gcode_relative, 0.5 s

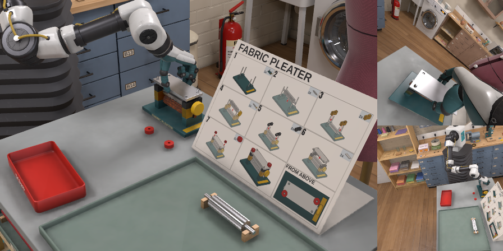R 476 -375 106, 0 0 -100, 82 57 0, 50, tips 15 15 124, 23 80 125, 6 80 125, -10 41 58, -21 40 53. Base. Camera 429 -1702 786, 5 85 -52, 100 -6 0

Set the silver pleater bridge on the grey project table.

G91 G1 X-0.2 Y-0.3 Z24.4 A0.0 B0.0 C0.0 S34.8
M100 (ring) 0.1 0.7 -1.4
